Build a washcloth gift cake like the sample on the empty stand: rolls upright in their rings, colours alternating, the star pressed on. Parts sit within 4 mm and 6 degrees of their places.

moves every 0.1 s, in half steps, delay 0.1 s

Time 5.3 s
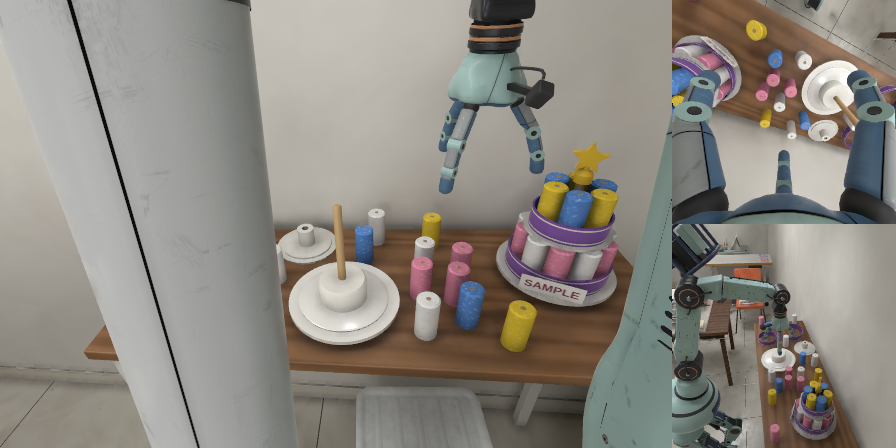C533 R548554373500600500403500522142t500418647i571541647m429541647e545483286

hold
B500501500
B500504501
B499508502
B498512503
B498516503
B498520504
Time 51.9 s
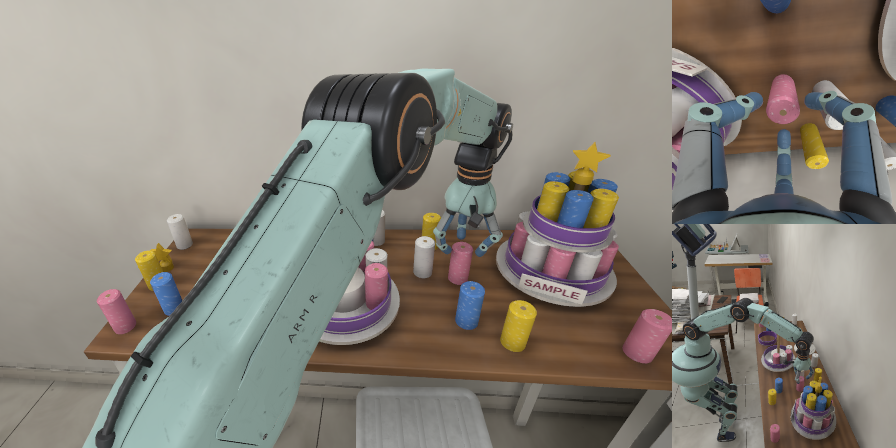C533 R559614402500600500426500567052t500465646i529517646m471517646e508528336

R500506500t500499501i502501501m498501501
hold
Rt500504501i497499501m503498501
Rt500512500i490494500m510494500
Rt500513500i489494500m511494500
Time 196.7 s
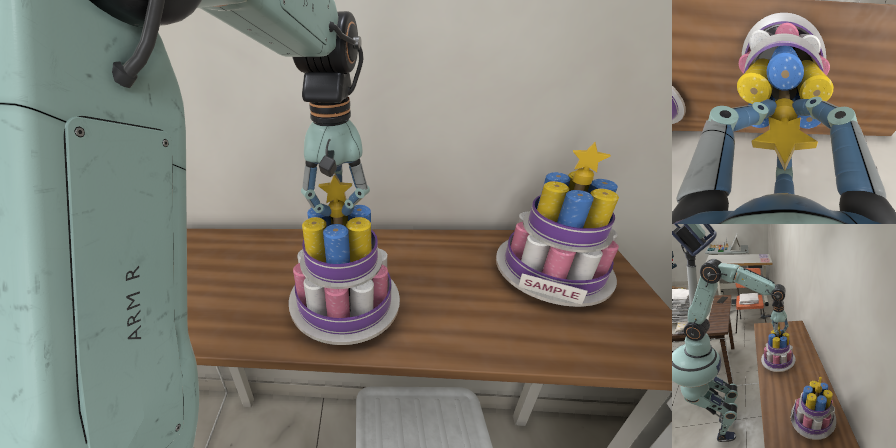C533 R497576385500600502417499555022t500482645i516510645m484510645e471489305

R500524500
R500524500t500525485i469482477
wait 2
R500514500
R500506500
R500500500
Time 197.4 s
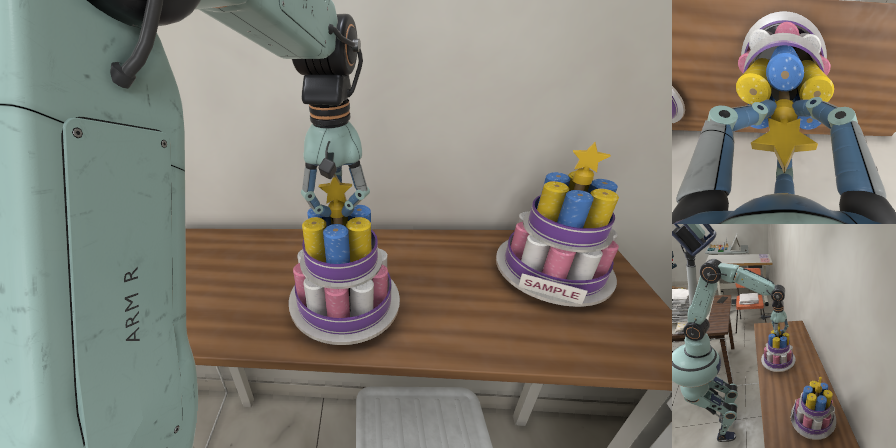C533 R497577386500600502416499555021t500482645i516510645m484511645e471489306

R502494500
R502494500
R500494498
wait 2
R500496500
R500498500t500520490i475485484m524485484
Rt500507497i491495496m509495496
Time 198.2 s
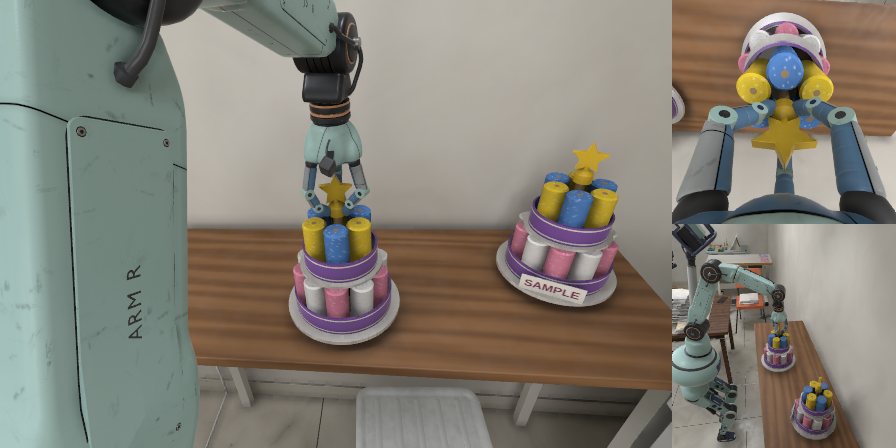C533 R497576386500600502416499555022t500482645i516510645m484510645e471489306

Rt500499500i501500500m499501500
R501500498t500497500i502502500m498502500
Rt500496500i504502500m496502500
R500500500t500490500i509504500m492504500
Rm491504500
Rt500494501m494502501
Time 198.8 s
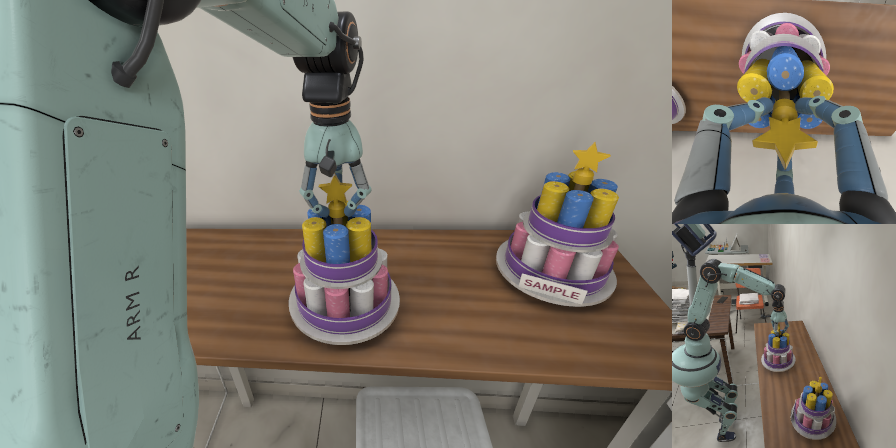C533 R497576385500600502417499555034t500475646i521513646m479513646e471489305

R500498500t500496501i504502501m496502501
R500480500
R500460500t500496500i504502500m497502500
R500446500i503502500
R500436500t500496500i503502500m496502500
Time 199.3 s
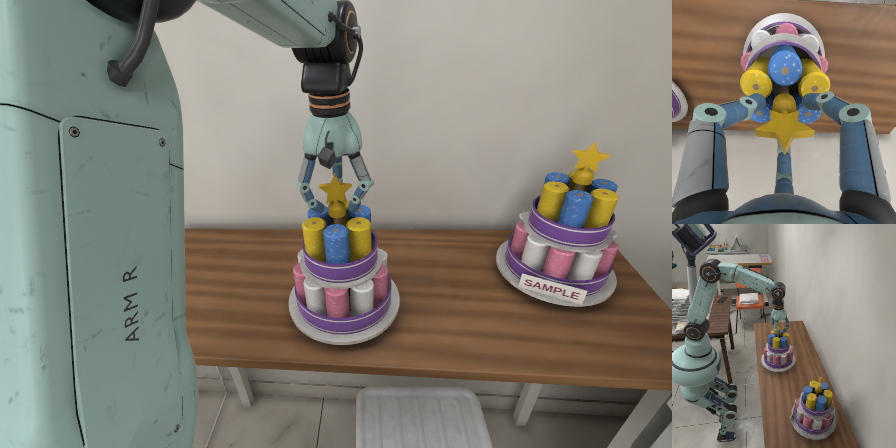C533 R497572386500600502417499555050t500467647i529516647m472517647e470488304

R500430498
R499430494
R495432470i501501500
R489438441
R483460416498498500500
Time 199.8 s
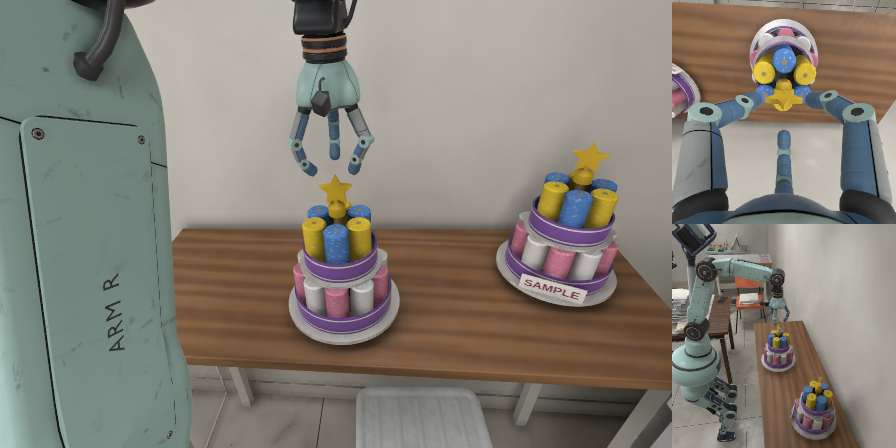C533 R496554383500600502417499555057t500463647i531518647m468519647e469486299

R482484404
R482494405
R485496415
R488498437496500501500
R492500461
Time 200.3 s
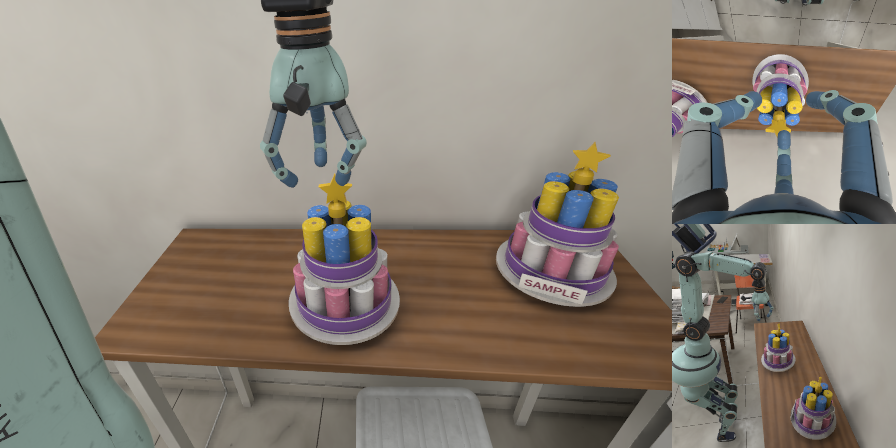C533 R492548359500600502416499554058t500463647i532519647m468519647e461481277

R498500482
hold
R500500500
hold
hold
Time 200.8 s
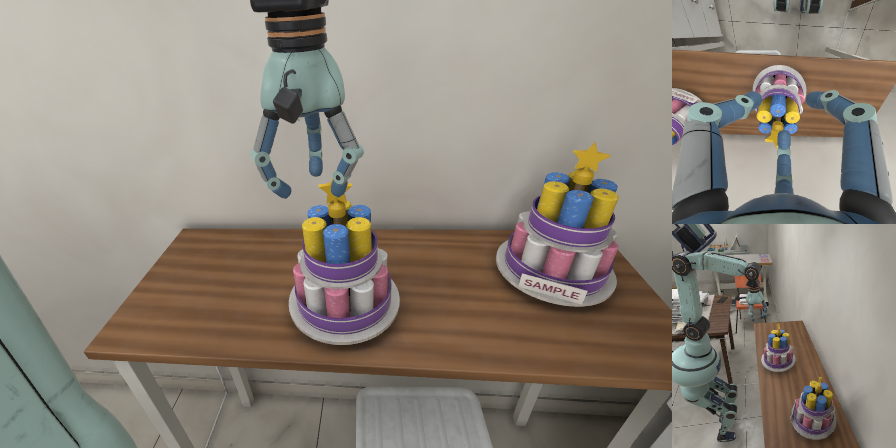C533 R491548353500600500416499554058t500463647i532519647m468519647e459481273

hold
hold
hold
hold
hold
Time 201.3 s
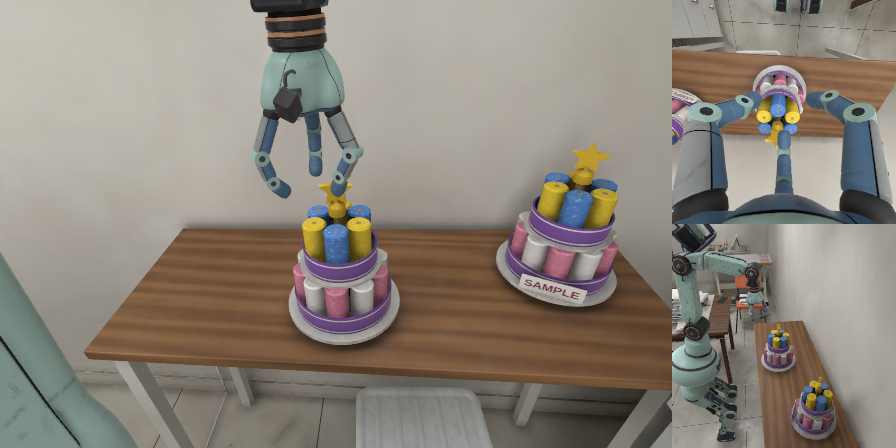C533 R491548353500600500416500554058t500463647i532519647m468519647e459481273

hold
hold
hold
hold
hold
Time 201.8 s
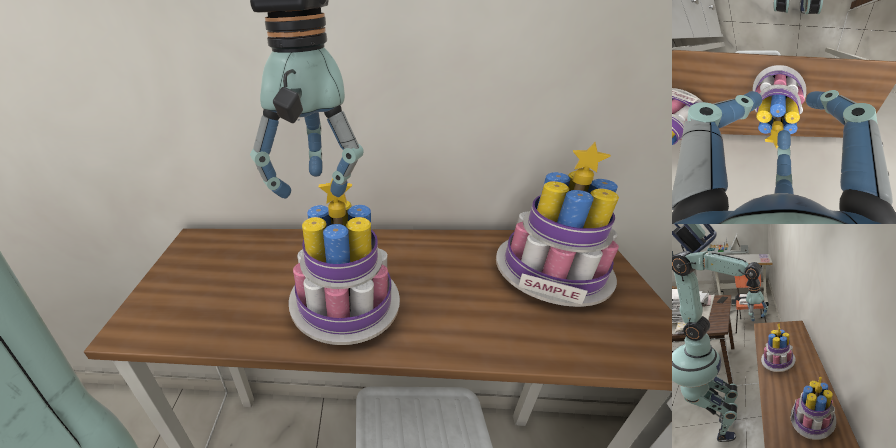C533 R491548353500600500416500554058t500463647i532519647m468519647e459481273

done
